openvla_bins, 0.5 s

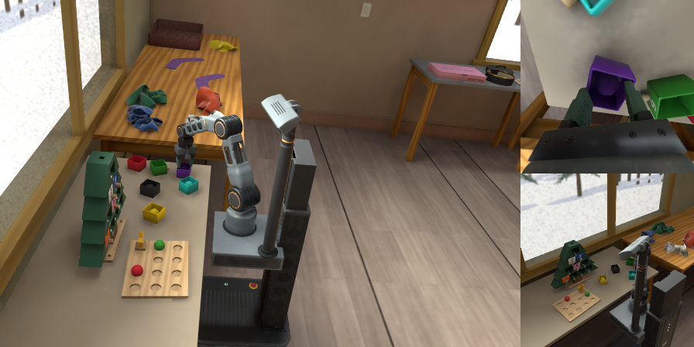R -386 -50 2322, -13 86 50, -89 12 -43, 52. Base. Camera 1261, 13 -85 -51

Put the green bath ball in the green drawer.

128 143 65 128 128 128 144 128 128 128
